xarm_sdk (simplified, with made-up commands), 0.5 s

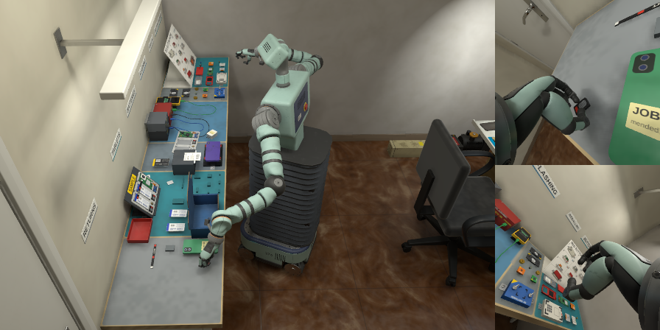R 429 -400 271, 56 -6 -82, 82 16 55, 19, tips 14 17 91, 14 61 92, 6 37 62. L 67 824 24, 0 0 -100, -19 -98 0, 6, tips 14 -25 90, 15 -51 92, 6 -36 56. Base. Camera -464 1690 1450, 28 -69 -66, -93 -38 0
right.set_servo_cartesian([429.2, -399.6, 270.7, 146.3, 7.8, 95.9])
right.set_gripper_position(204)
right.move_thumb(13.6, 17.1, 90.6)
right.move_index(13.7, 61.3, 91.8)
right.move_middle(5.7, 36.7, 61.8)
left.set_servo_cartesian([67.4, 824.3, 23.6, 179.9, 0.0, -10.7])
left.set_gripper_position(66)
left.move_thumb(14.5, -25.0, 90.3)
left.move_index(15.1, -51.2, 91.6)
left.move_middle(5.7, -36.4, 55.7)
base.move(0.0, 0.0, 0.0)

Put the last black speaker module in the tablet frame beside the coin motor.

right.set_servo_cartesian([429.0, -399.5, 270.8, 146.4, 7.7, 95.9])
right.set_gripper_position(206)
right.move_thumb(13.7, 17.1, 90.7)
right.move_index(13.5, 61.4, 91.8)
right.move_middle(5.7, 36.7, 61.9)
left.set_servo_cartesian([67.9, 824.1, 32.4, 179.9, -0.1, -10.7])
left.set_gripper_position(0)
left.move_thumb(15.5, -29.0, 88.3)
left.move_index(15.5, -46.6, 89.4)
left.move_middle(5.7, -37.4, 53.1)
base.move(-0.1, 0.0, 0.0)
